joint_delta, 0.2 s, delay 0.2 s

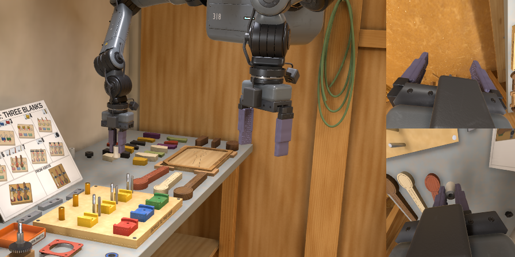R joints 50 83 -104 120 -42 -28 80, 218 -403 990, 1 0 -100, 57 -82 0, 21. L joints -35 111 16 133 -63 -1 142, 317 378 1194, 0 0 -100, 0 -100 0, 94. Torso joints 757. Base. Camera 1069 1159 1456, -58 -78 -22, -81 59 4

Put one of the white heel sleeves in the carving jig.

R525352515544376416706479 L502499500500499501499500 B500500500
